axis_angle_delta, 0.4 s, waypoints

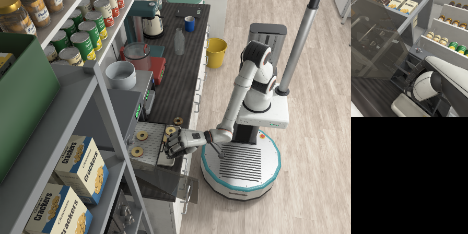R 535 -436 990, 30 -70 -65, 26 -59 76, 3, tips 21 54 176, 29 78 177, 6 79 178, -17 79 173, -39 82 155. Camera 1243 -240 2177, -62 -14 -77, -17 98 -4

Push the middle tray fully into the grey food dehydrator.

position: 0.1 -6.0 0.0; rotation: -0.08 -0.86 0.51 0.1; gripper: 0.3; thumb: 0.0 0.0 0.0; index: 0.0 0.1 0.1; middle: 0.1 0.0 0.0
